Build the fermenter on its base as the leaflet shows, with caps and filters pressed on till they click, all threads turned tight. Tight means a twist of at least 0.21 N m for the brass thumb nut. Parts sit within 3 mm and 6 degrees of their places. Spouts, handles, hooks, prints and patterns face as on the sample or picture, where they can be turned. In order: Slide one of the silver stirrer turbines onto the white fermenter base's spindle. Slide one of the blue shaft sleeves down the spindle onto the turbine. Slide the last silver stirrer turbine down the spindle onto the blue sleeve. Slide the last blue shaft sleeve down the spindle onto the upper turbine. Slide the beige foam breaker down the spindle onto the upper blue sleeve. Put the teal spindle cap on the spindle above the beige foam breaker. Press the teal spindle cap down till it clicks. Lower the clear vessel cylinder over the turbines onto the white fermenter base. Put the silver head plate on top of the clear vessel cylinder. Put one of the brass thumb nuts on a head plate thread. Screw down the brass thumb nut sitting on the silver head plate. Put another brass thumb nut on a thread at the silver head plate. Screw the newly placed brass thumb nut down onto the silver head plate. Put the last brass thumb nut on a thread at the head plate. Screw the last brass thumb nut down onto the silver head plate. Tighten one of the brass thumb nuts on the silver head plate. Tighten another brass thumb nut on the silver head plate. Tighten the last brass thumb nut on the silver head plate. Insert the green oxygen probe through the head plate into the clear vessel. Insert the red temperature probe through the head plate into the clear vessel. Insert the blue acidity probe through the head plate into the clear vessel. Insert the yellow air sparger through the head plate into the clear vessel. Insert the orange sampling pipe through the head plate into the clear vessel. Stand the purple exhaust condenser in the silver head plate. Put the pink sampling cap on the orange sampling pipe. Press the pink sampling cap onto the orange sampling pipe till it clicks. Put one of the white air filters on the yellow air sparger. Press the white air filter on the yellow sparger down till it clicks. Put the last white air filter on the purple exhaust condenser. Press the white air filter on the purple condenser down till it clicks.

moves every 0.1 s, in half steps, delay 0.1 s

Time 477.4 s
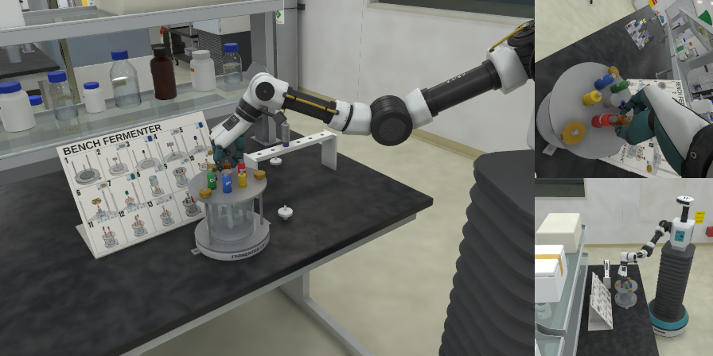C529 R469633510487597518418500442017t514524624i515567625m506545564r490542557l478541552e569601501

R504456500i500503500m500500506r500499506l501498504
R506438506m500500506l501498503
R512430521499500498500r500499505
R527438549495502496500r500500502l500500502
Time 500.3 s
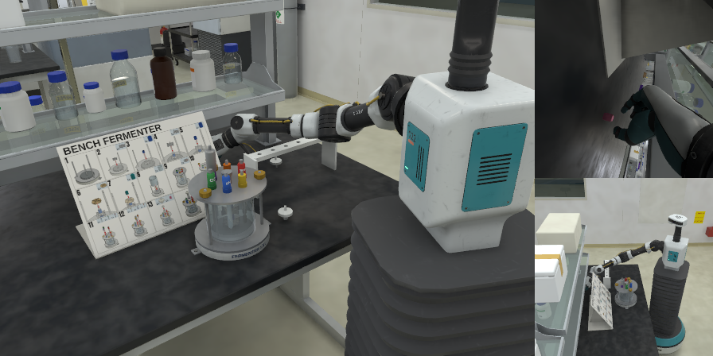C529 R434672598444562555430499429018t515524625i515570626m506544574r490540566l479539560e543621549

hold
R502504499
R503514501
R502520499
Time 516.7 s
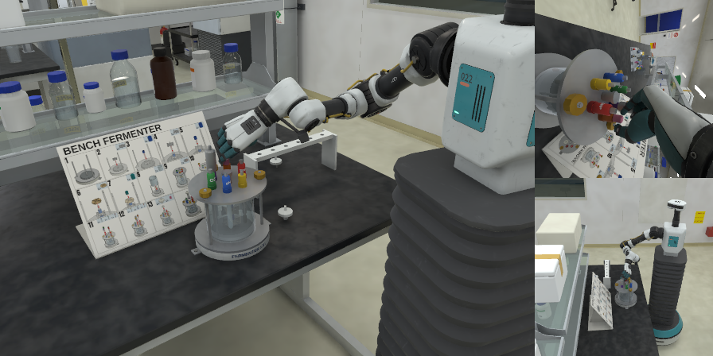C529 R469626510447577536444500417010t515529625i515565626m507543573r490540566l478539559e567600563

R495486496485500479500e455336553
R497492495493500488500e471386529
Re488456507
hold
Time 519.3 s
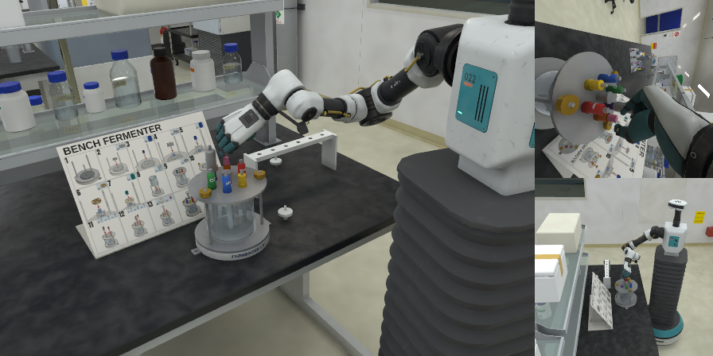C529 R469623510446576537444500417010t515529625i515565626m507543573r490540566l479539559e569612553

R471498468502492499500 B498509479
R470496467502490499500 B497509478
R470496467500490500500 B497510477
R470498467500490500500 B497510477
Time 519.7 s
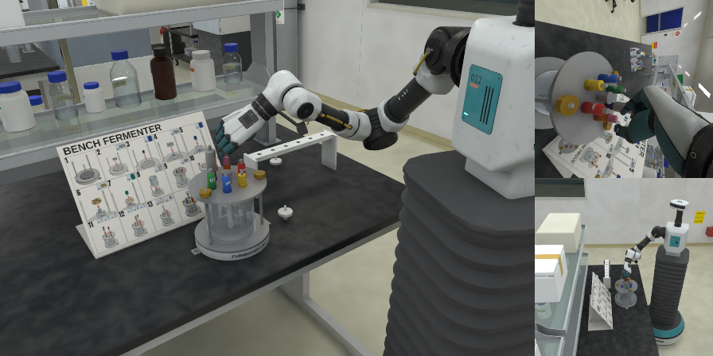C529 R469623510446575537444501417010t515529625i515565626m507543573r490540566l479539559e571624535

R470498467500490500500 B497510477
R469498465500490500500 B497509477
R470496469500490500500 B497509478
R471496471500492500500 B497509479
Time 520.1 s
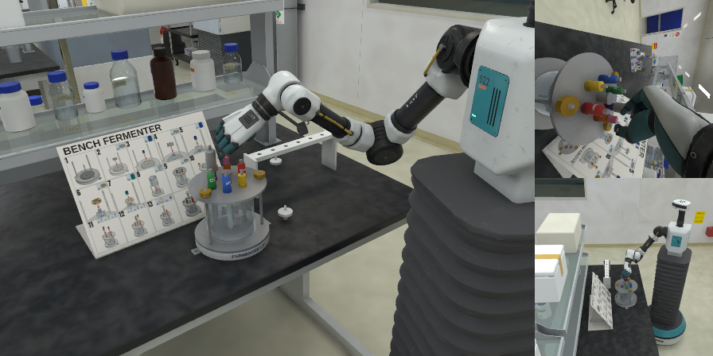C529 R469623509446575537444500417010t515529625i515565626m507543573r490540566l479539559e572627525

R474496473501492502500 B497508481
R479496473501492502500 B498507482
R481498476500494500500 B498507485
R483498480500494500500 B499506487
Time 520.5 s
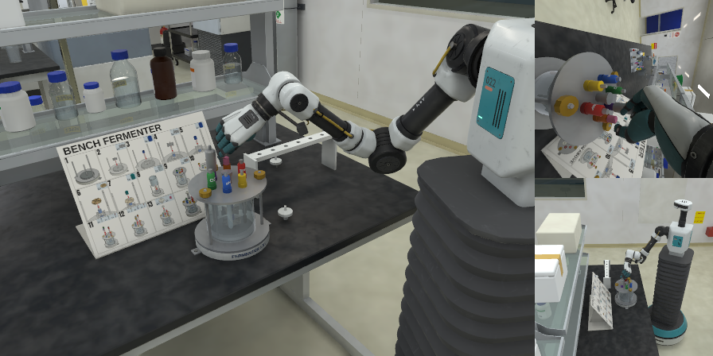C529 R469623510446575537444500417010t515529625i515565626m507543573r490540566l479539559e572628515

R488496484500496500500 B499504490
R491496489 B499503493
R494496494 B499502496
hold
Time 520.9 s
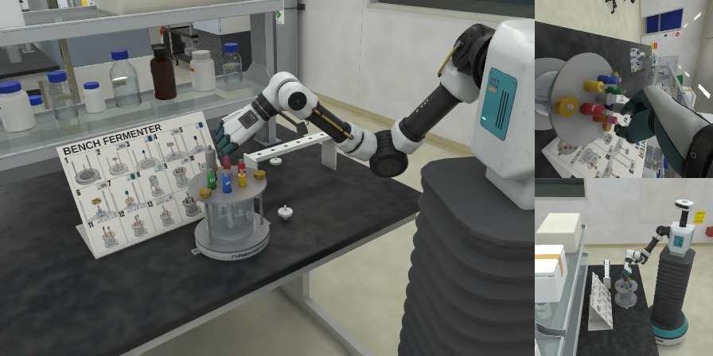C529 R468623509446575537443500418010t515529625i515565626m507543573r490540566l479539559e572628511

R502496496500498500500
hold
hold
R502496499497500495500
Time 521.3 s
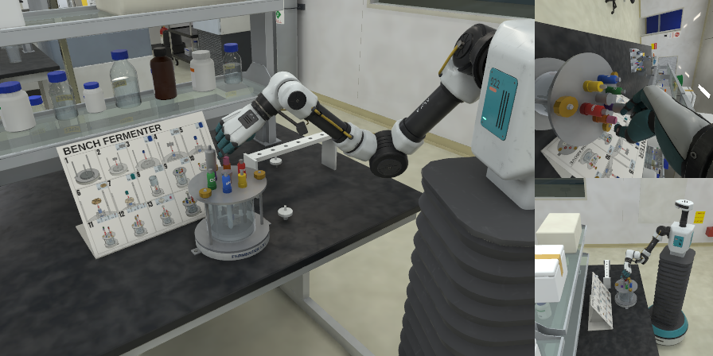C529 R468623509446575537444500417010t515529625i515565626m507543573r490540566l479539559e572628512

R502494499494500490500
R501492502491500485500
R499492503487500482500
R499494503485500479500
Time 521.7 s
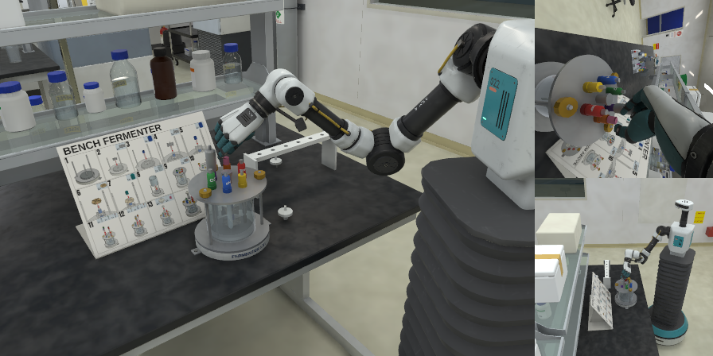C529 R469623509452581533444501417010t515529625i515565626m507543573r490540566l479539559e568625514

R499494503484500477500
R501494502484500477500
R501494502488500479500
R501496502491500485500
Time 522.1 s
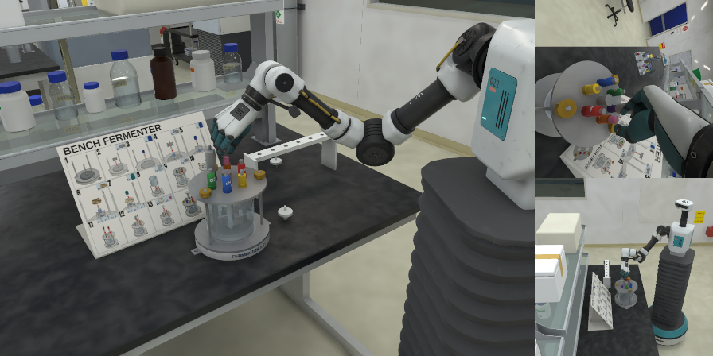C529 R469623510463590525444500417010t515529625i515565626m507543573r490540566l479539559e564621516

R502494499493500488500
hold
hold
hold
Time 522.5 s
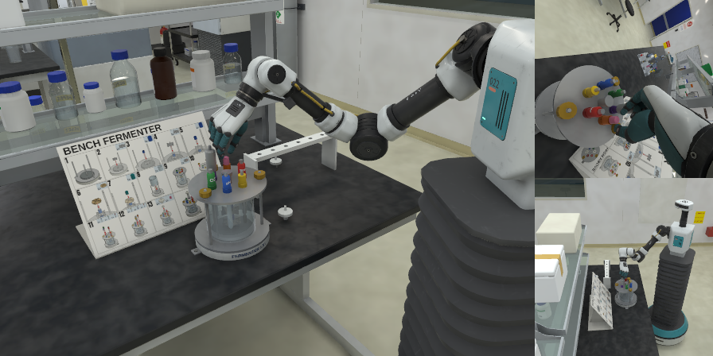C529 R469623510472594520444501417010t515529625i515565626m507543573r490540566l479539559e561618517

R502498499500500500500
hold
Rt500506500i501494500
hold
Rt500506500i501494500
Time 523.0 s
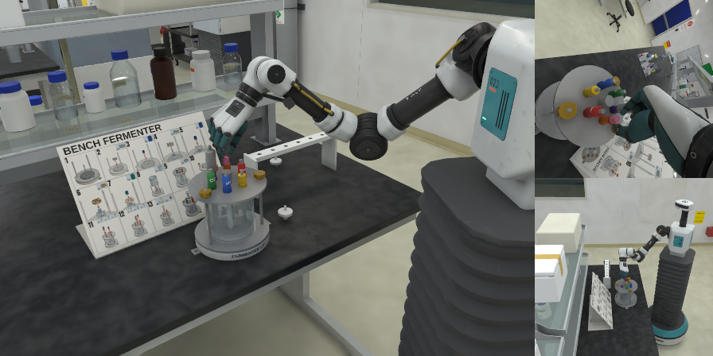C529 R469623510472594520444500417006t515531625i516562626m507543574r490540566l479539559e561618517

Rt500506500i500494500
Rt500505500i500495500
R502496496t499506500i500494500
Rt500506499i501495499
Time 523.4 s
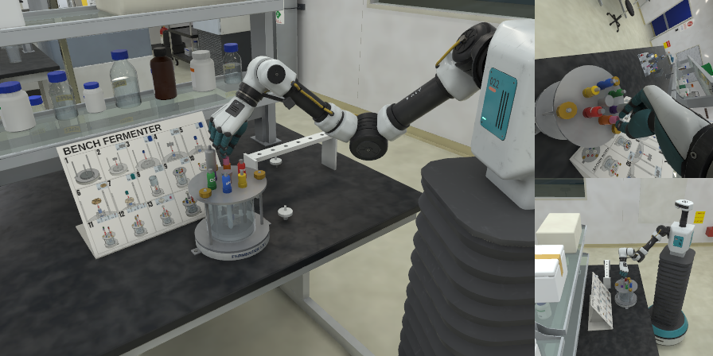C529 R469623510472594520444500417000t515538625i516555626m507543574r490540566l479539559e561618517

Rt500505498i501494498
R502498499t501510496i502489496m500500498r500500498l500500498
R502504499t501505498i501494498m500500497r500500497
R503510498i501495499m500500497l500500497
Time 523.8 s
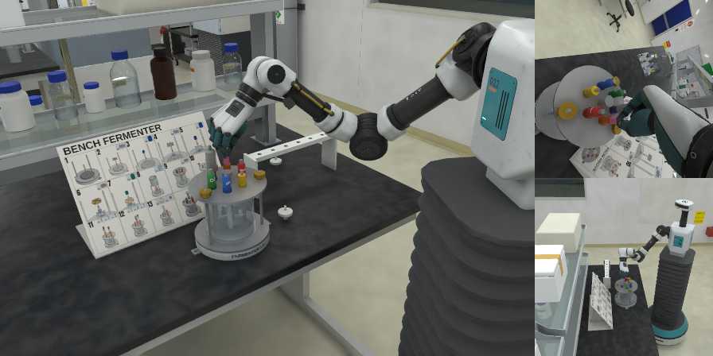C529 R469623510472594520444500417000t515541624i517552625m507543573r490540565l479539558e561618517

R503512498m500500497r500500497
R503514498t501508498i501492497r500501498l500501498
R502516499i501492497m500500498r500501498
R502518499t501510497i501491497m500500498r500501498l501501498
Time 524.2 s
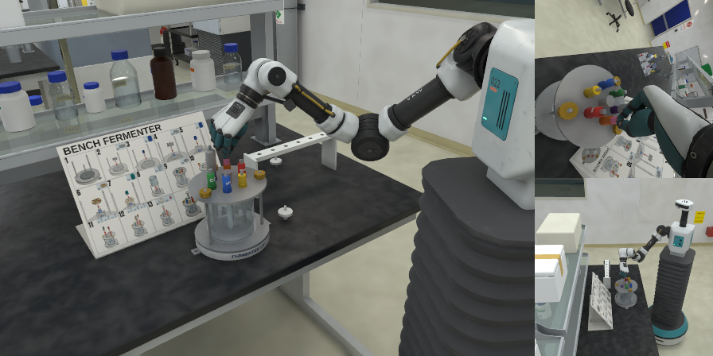C529 R469624510471594520444500417000t514541624i517551626m507544569r490541562l478540556e561618517

R500516500t502510496i502489496r500501498
Rt502511496i502488495m500501498r500501498l500500498
Rt502512496i502487495m500501498r500501498
Rt503513495i503486494m500500497r500501498l500500498
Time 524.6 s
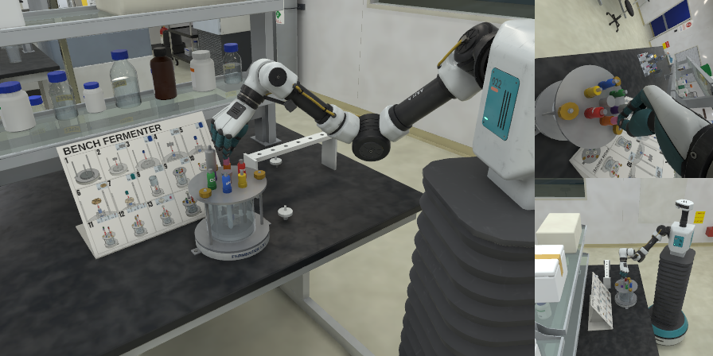C529 R469624510470593520444500417000t514542624i516552626m507544567r490542559l478541554e561618517

hold
Rt503515495i503485494m500500498r500501498l500501498
Rm500501498
R503518498
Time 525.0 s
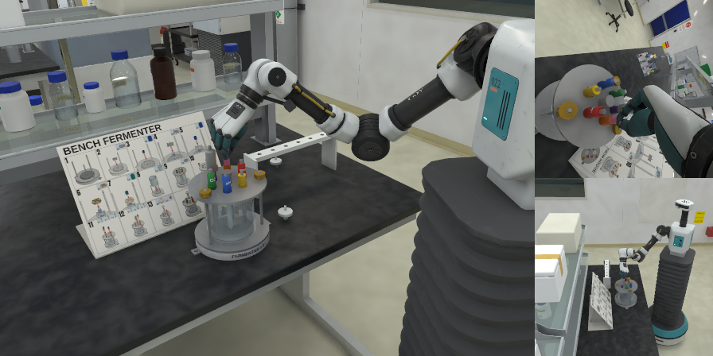C529 R468624510470593520444499417000t516541625i521551626m507544564r490543557l478541552e561618517

R504522500r500500499
R504526500
hold
hold
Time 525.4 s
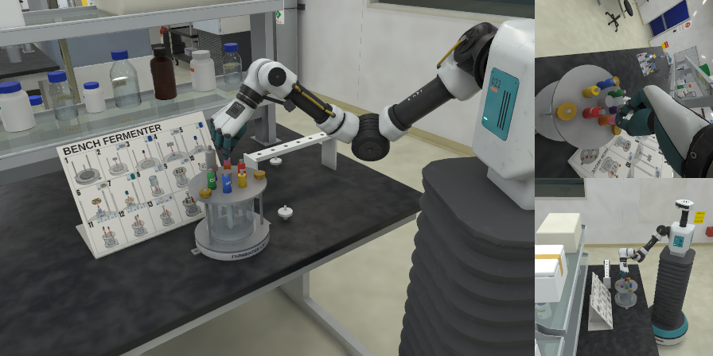C529 R468624510470593520444499417000t516540625i522550625m507545563r490543556l478542551e561618517

R504512500t500512495i497490495m500500501
R504498500t499496499i496503500m500499505r500499504l501498502
R503490501t499477500i495523501m500499509r500498508l500499504
R503482501499500498500t500471500i497531500m499501507r500499506l501498505
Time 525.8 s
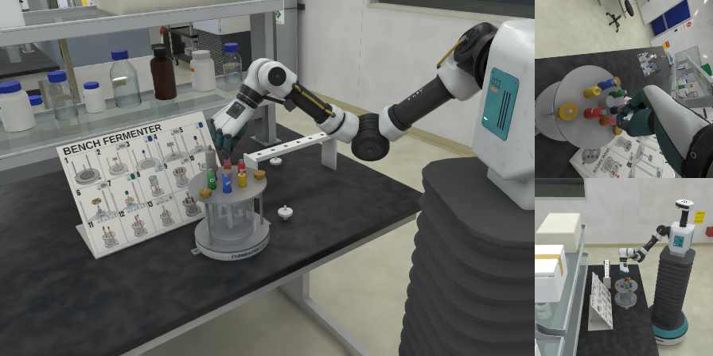C529 R469624510472594520444500417000t515539624i518552625m507544566r490542558l478540552e561618517

R512472504499500498500t500476500i497530499m499500506
R523468512497500495500i498515499m500499504r500500502l500500502
R543484528494502490500l500500502
R559508544488504484500r500500502l501499502
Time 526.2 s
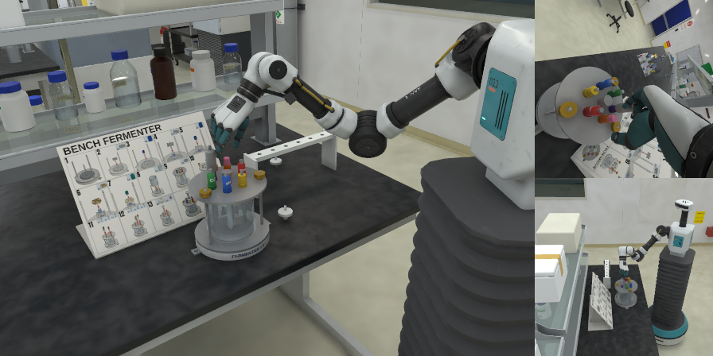C529 R470620511473595518444500417036t515512624i515583625m506544573r490541563l479539556e561616520

R575530555485506479500i500499500r500499501l501499502
R584542557484506474500r500499501l500500502
R586554553483508473500r500499501
R581562544483510473500
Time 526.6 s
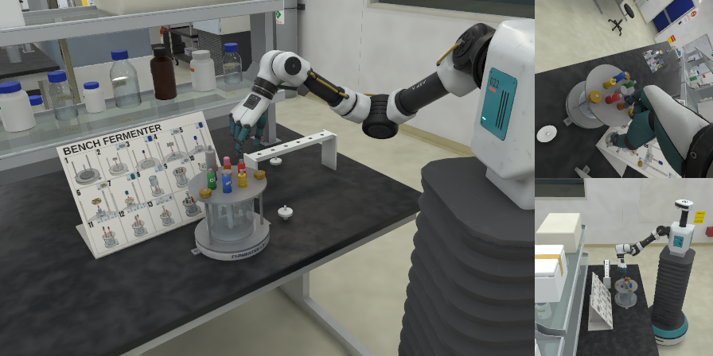C529 R487627523489599509441501419037t515511624i515583625m506543574r490540566l479539559e579608544

R576572536482514474500
R566582528483518475500
R549594512480524479500
R532602495481528484500
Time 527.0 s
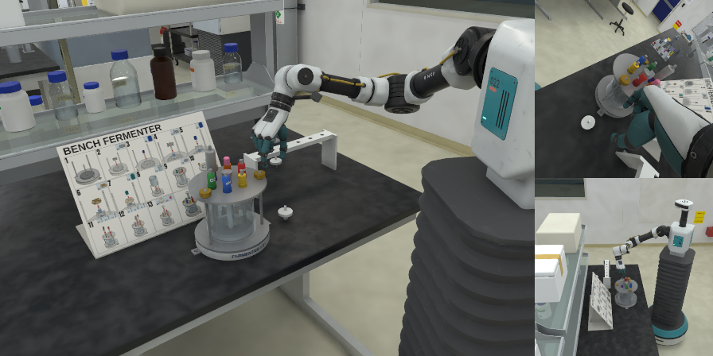C529 R500640529505600499434503425037t515511624i515583625m506543574r490540566l478539560e590601553

R516596481484528489500
R504582476490524495500
R496562479493518497500
R498546485495512499500
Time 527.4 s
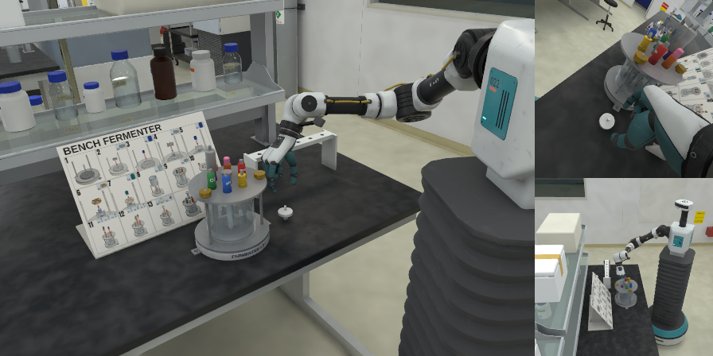C529 R505661526512598485421501439037t515511624i515583625m506543574r490540566l478539560e596611547

R498524489
hold
hold
hold
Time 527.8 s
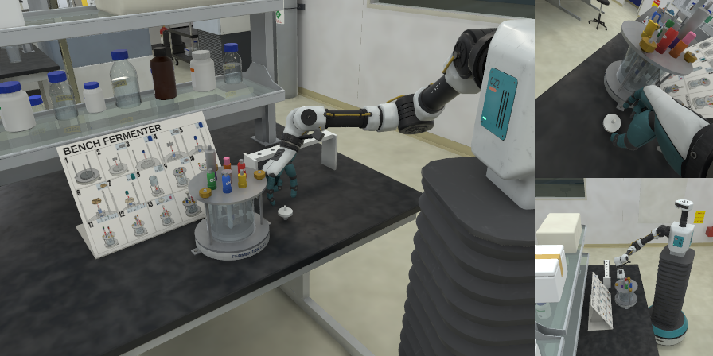C529 R504666524512598483419500442037t515511624i515583625m506543574r490540566l478539560e596614545

hold
R502498499
R503498501
hold
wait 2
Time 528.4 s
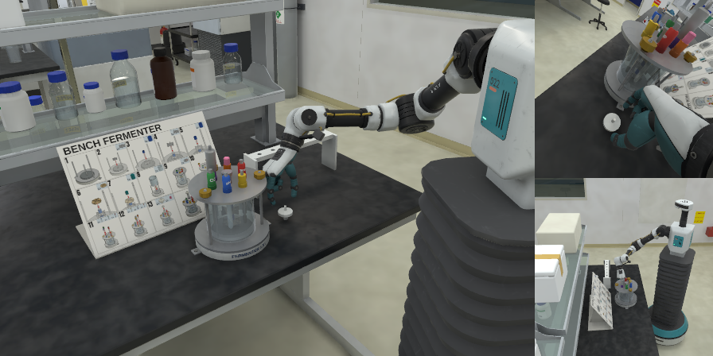C529 R505666525512598483419500442037t515511624i515583625m506543574r490540566l478539560e597613545

R504508488
R507520481
R507530481
R504532491
R501532497
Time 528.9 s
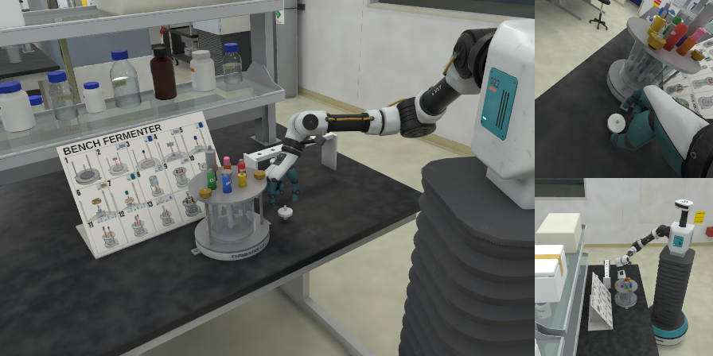C529 R506669522512598483419500442037t515511624i515583625m506543574r490540566l478539560e598616543

R499528498
hold
R501504497
hold
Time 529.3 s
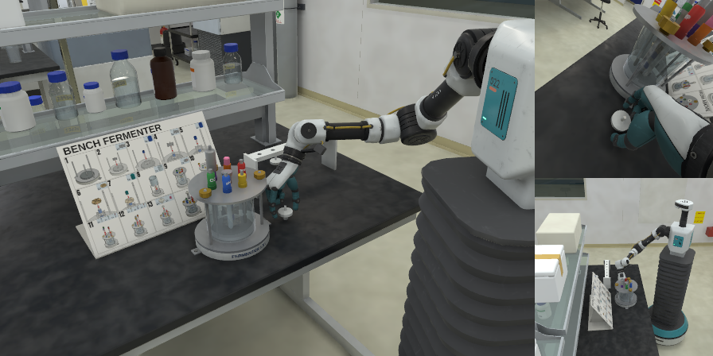C529 R506675522512598483419500442037t515511624i515583625m506543574r490540566l478539560e597619540

hold
Rt500505500i500495500
hold
Ri500495500
Rt500504500i500495500
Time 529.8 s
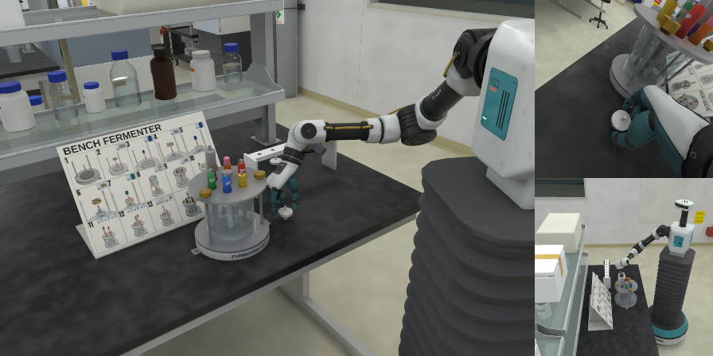C529 R506675522512598483419500442030t515515624i515578625m506543574r490540566l478539560e597619540

Ri500495500
Rt500504500i500495500
Rt500504500i500495500
Rt500504500i500495500
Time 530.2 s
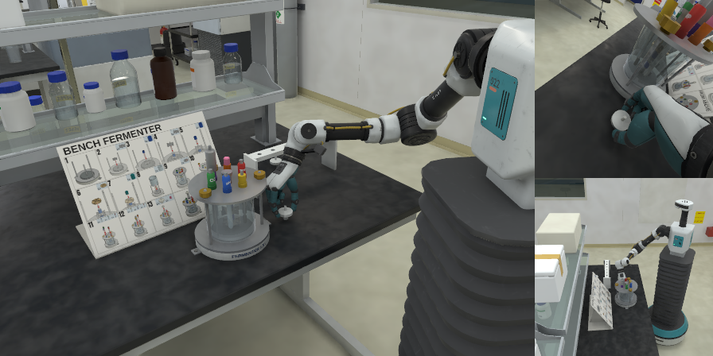C529 R506675522512598483419500442024t515519625i515572626m507543574r490540566l478539560e597619540

Rt500502500i500497500
Rt501508499i501492499m500500498r500500498l501500498
Rt501513497i502487497m500500497r500500497
Rt501514497i502486497m500500497l501500497
R502488499t501516497i502484496m500500497r500500497
R502468499m500500497r500500497l501500497
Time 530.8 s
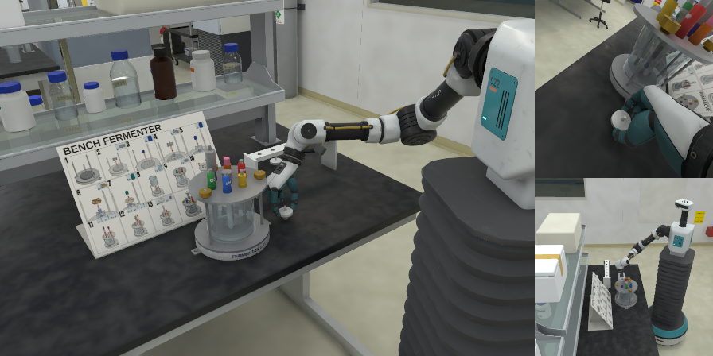C529 R506675522512598483419500442022t515520624i515571626m507543571r490540563l479539557e597619540

R504448495502500499500m500500497r500500497
R511434487503500498500m500500497r500500497l500500498
R519422477506498499500m500500497r500500497l500500498
R524410467506496499500
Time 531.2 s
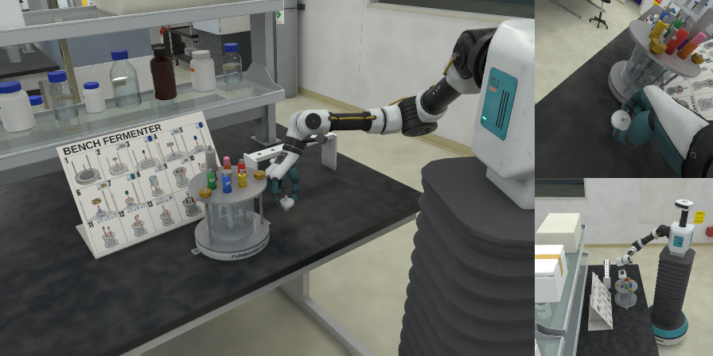C529 R507665521513598484419501442022t515520624i515571625m507543568r491540560l479539554e598615544

R522402456506498499500m500500497r499501498l500501498
R515400448506502499500
R500402446503508501500
R480402444499516503500m500501498r500501499l500501499
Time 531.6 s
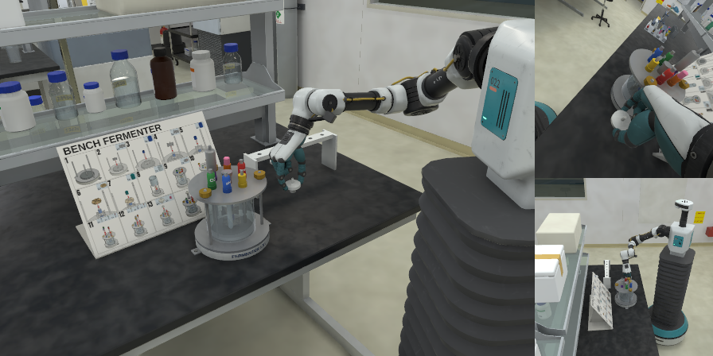C529 R511644511513599489418504443022t515520624i515571625m507543564r490540557l479540552e600602554

R462408448495524503500
R447416451493530504500
R437428459493534504500m500501500r500502499l500501499
R430440465495536503500
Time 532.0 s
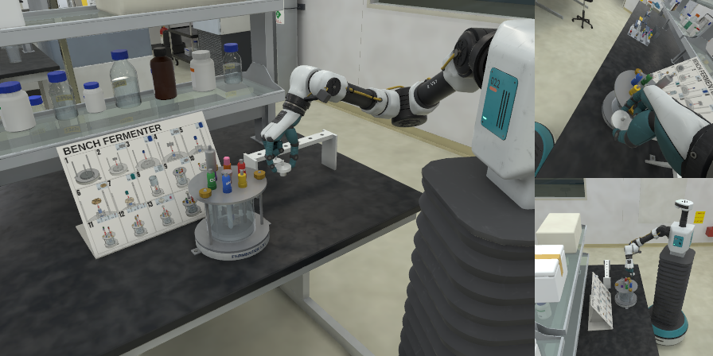C529 R501627502507598483409500459022t515520624i515571625m507544563r490542557l478541551e588614543

R428452471497538502500
R429460475497538499500
R436470480499536498500
R446480484499532498500
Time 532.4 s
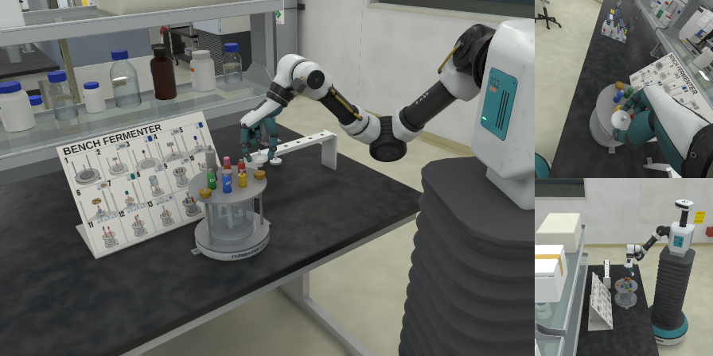C529 R487619497502598479401499484023t515520624i515571625m507545563r490543556l478542551e570624518

R457492487502526499500
R469500491502520499500
R481502493502512499500
R492500495
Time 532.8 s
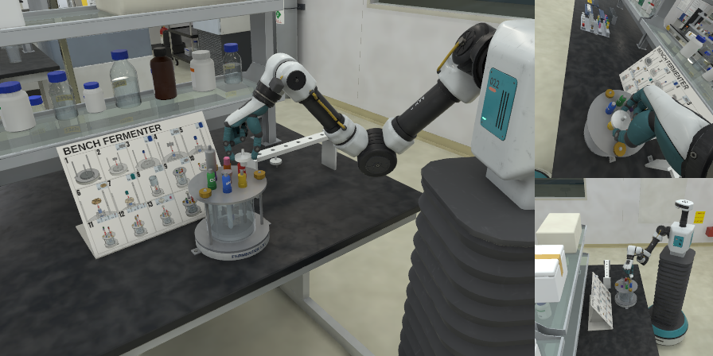C529 R479619495501598479400500499023t515520624i515571625m507545563r490543556l478542551e563624506

hold
hold
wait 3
R505498497
hold
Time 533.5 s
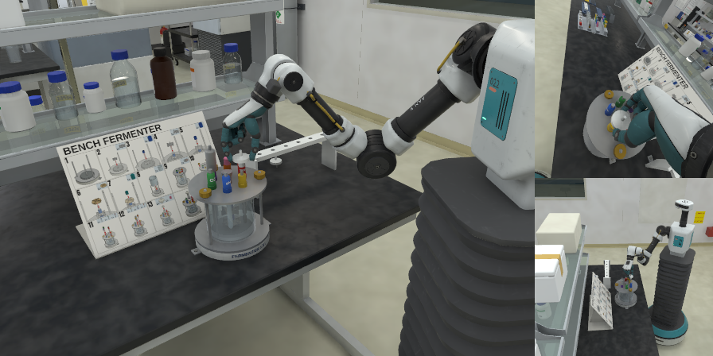C529 R479619495500598479400500499023t515520624i515571625m507545563r490543556l478542551e563625505

R503496498
hold
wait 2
R501502497
R501506497
